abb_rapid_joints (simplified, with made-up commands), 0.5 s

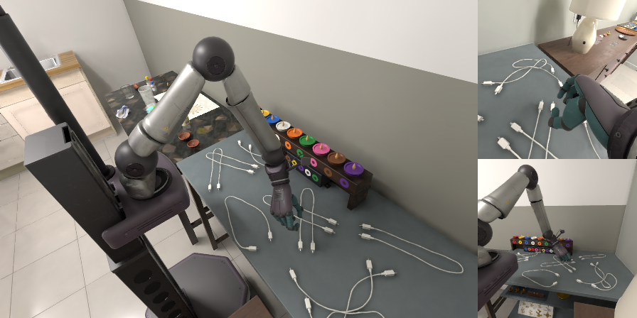R joints 22 50 -1 108 112 -50 13, 396 -312 98, 26 -41 -87, -84 -54 1, 13, tips 17 26 107, 18 64 108, 7 44 75, -10 40 67, -21 40 60. Torso joints 775. Base. Camera 46 -650 801, 35 67 -65, 82 -55 -13
MoveAbsJ [21.7,50.0,-1.2,107.9,112.3,-49.8,12.9], v10, fine, tool0;
g_MoveTo 12.7;
Set_thumb [16.8,26.2,106.9];
Set_index [17.6,64.0,107.9];
Set_middle [6.6,43.8,74.6];
Set_ring [-9.8,39.7,66.8];
Set_little [-20.8,39.5,59.5];
Set_torso [775.2];
Set_base [0.0,0.0,0.0];

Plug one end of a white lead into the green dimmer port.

MoveAbsJ [27.3,62.8,3.5,82.0,142.4,-73.9,17.4], v300, fine, tool0;
g_MoveTo 0.4;
Set_thumb [18.1,37.0,103.6];
Set_index [19.3,54.8,104.5];
Set_middle [6.6,43.8,72.0];
Set_ring [-9.8,39.7,64.8];
Set_little [-20.9,39.6,58.0];
Set_base [0.0,-0.1,0.0];
